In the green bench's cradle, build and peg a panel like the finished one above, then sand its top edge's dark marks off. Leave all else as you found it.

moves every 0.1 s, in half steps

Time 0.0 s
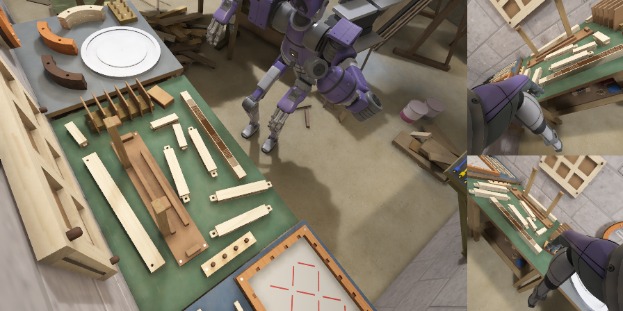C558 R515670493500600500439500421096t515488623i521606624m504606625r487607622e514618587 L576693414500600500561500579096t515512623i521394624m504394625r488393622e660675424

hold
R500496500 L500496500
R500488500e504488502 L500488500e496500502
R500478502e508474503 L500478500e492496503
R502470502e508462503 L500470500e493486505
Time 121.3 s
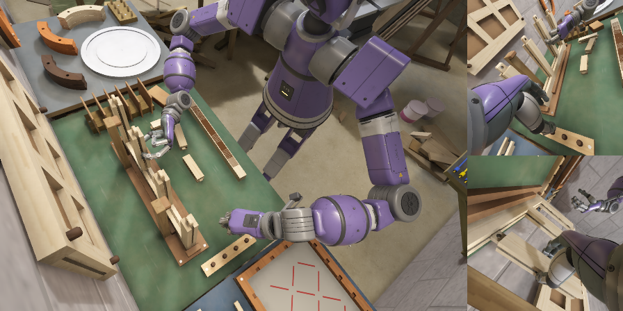C558 R457683358421496439561503421027t516525624i525567625m508568625r490543555e480653476 L534684302500600500597500475046t515484625i523423626m507423625r490460566e628642311

R500504500
hold
hold
R500502500500500498500t506543479m498477489
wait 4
R500506502
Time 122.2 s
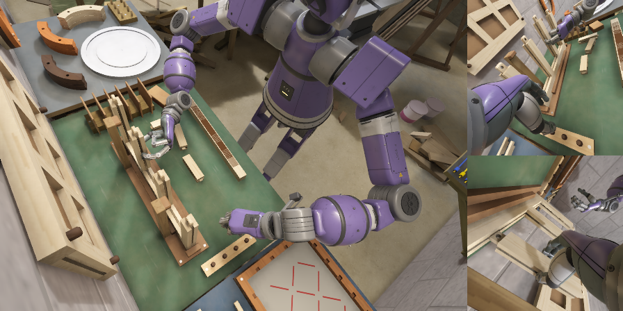C558 R457683358421497439561502421027t516525624i525567625m508568625r490543555e480653476 L534684302500600500597500475046t515484625i523423626m507423625r490460566e628642311

hold
R502506500500500498500
hold
R500504502500500500500
R500504502
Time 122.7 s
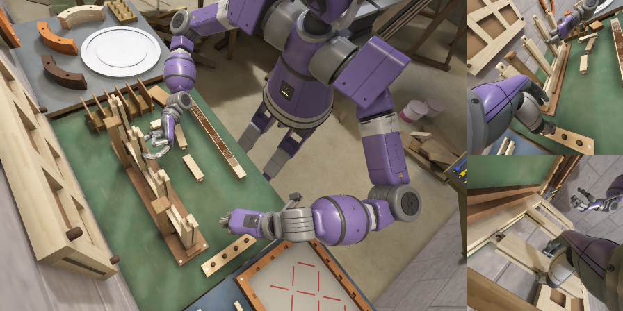C558 R457683358421496439561502421027t516525624i525567625m508568625r490543555e480653476 L534684302500600500597500475046t515484625i523423626m507423625r490460566e628642311

hold
Rt507543479i496477492
R500500500
R500496500
hold
hold
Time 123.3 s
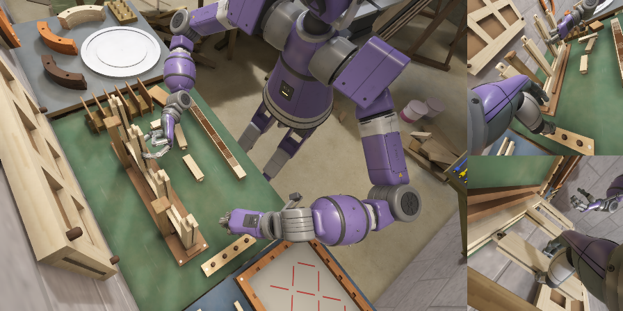C558 R457683358421497439561502421027t519525624i525568625m508567625r490543555e480653476 L534684302500600500597500475046t515484625i523423626m507423625r490460566e628642311

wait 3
R500502500
hold
R502504500
R502506500
hold
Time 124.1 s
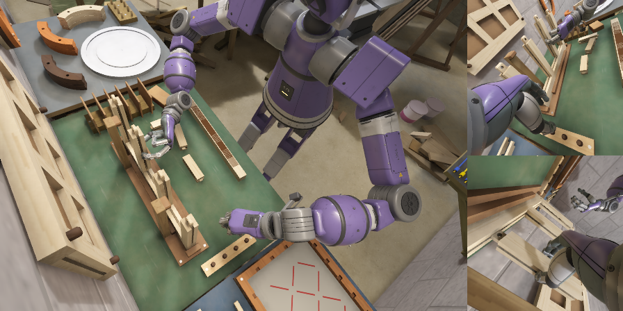C558 R457683358421496439561502421027t518525624i525568625m508567625r490543555e480653476 L534684302500600500597500475046t515484625i523423626m507423625r490460566e628642311

hold
R500502500
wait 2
R500506500
R500510500
R500514500
R502516500
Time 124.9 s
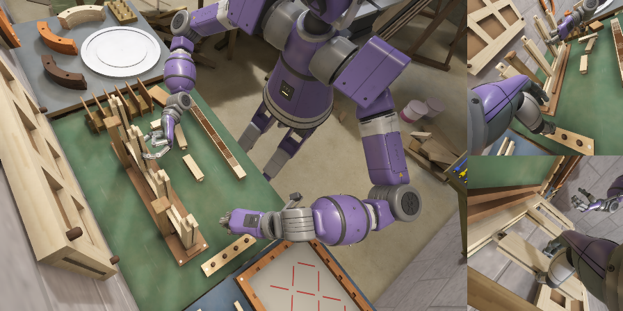C558 R457684358420496439561502420027t517525624i524568625m508567625r490543555e480654475 L534684302500600500597500475046t515484625i523423626m507423625r490460566e628642311

R502520502
R500522502
R500522502
Rt504543479i497476491m497478490
hold
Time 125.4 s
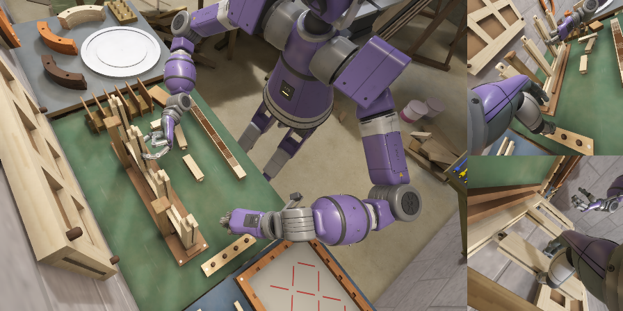C558 R457684358421495440561501420027t515526624i524568625m507568625r490543555e481654475 L534684302500600500597500475046t515484625i523423626m507423625r490460566e628642311

R502520502
R502516502
R502510502
R502504502
R500496500506500501500
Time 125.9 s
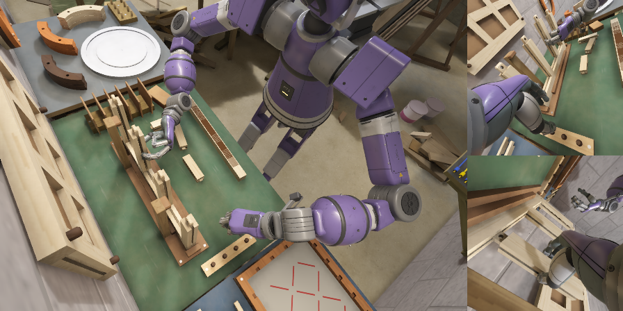C558 R457684358421496439561501421027t514526624i523568625m504568625r490543555e481654475 L534684302500600500597500475046t515484625i523423626m507423625r490460566e628642311

R500492500
R500492500
hold
hold
hold
R500502500
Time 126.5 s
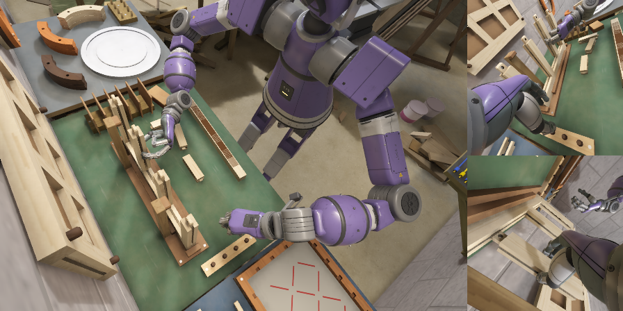C558 R457683358421497439561503421027t515526624i524568625m505568625r490543555e480653476 L534684302500600500597500475046t515484625i523423626m507423625r490460566e628642311

R500506500
R500508500
R500506500
hold
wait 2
R500508500
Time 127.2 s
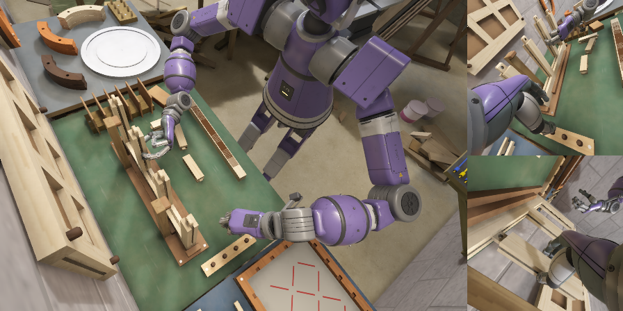C558 R457684358421497439561503421027t515526624i524568625m505568625r490543555e480654476 L534684302500600500597500475046t515484625i523423626m507423625r490460566e628642311

R500512500
R500514500
R500514502
R500512502
hold
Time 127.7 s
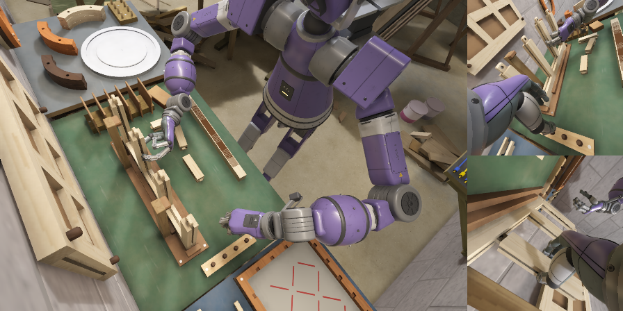C558 R457686358421497439561503421027t515526624i524568625m505568625r490543555e481655475 L534684302500600500597500475046t515484625i523423626m507423625r490460566e628642311

hold
hold
R500514502
R500524502
R502530502
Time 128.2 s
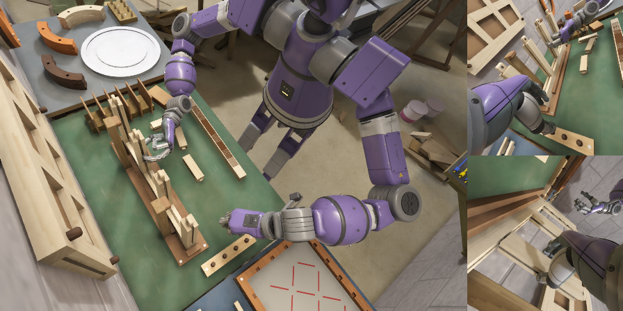C558 R457689358421497439561503421027t515526624i524568625m504568625r490543555e481655475 L534684302500600500597500475046t515484625i523423626m507423625r490460566e628642311

R502528504
R502520504
R502520504
hold
hold
R500510502
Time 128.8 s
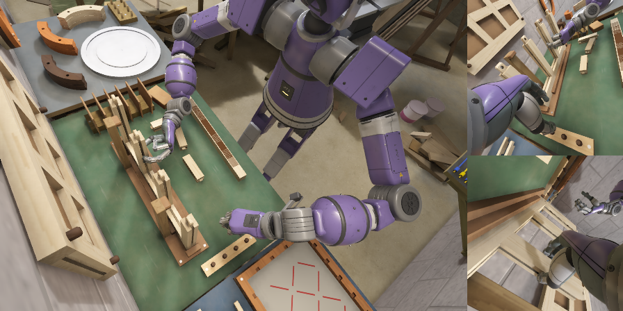C558 R457690358421496439561502420027t513526624i523568625m504568625r490543555e482656474 L534684302500600500597500475046t515484625i523423626m507423625r490460566e628642311

R500502500t505533487i498482494m501483493
R500500500t501512497i499494498m501494498
Rt499500500i500501500m499500500
Rt499499500i500501500m499501500
Rt499499500i500501500m499502500
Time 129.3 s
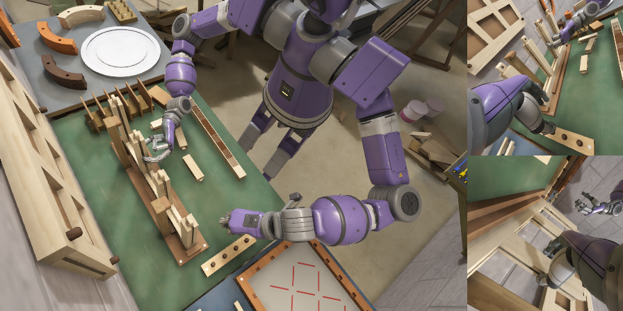C558 R457690358421497439561503421032t514523624i523570625m503570626r490543555e482656474 L534684302500600500597500475046t515484625i523423626m507423625r490460566e628642311

Rt500499500i500502500m500502500
Rt500494500i500505500m500505500r500499502
Rt501490500i501510500m502509500r500499505
Rt501492500i501507500m502506500r500499505
Rt501497500i501502500r500499505
R504500502t501501501m501500500r500499505
